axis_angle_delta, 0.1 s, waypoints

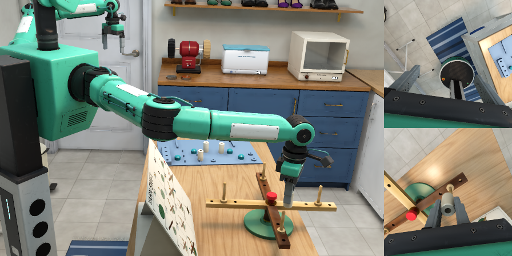R 178 -896 211, 0 0 -100, -98 -21 0, 25. L 568 251 431, 0 0 -100, 0 -100 0, 110. Base. Camera -814 -1265 818, 75 55 -37, 60 -80 4

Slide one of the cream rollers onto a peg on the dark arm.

right position: -0.2 -0.4 -0.4; rotation: 0.17 -0.23 -0.96 0.7; gripper: 0.1
left position: 0.0 0.0 0.0; rotation: 0.52 0.84 0.15 0.1
base: 0.0 0.0 0.0
